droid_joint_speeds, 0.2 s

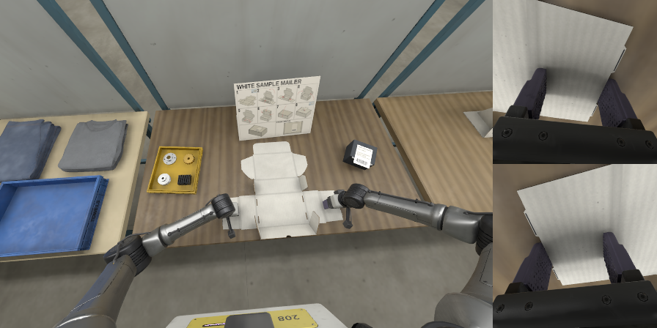R joints 50 68 -105 98 63 -42 43, 334 -430 14, 0 4 -100, 0 100 4, 65. L joints 23 25 -69 102 31 -86 66, 332 68 14, 0 -4 -100, 0 100 -4, 66. Torso joints 509. Base. Head -4 66. Camera 219 -4 815, 41 -3 -91, -7 -100 0

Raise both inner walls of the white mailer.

[0.04, 0.06, 0.02, 0.10, 0.00, -0.07, 0.01, 0.32, 0.02, 0.00, 0.02, 0.08, 0.02, -0.09, 0.02, 0.32, 0.001, 0.000, 0.000, 0.00, 0.00, 0.00]
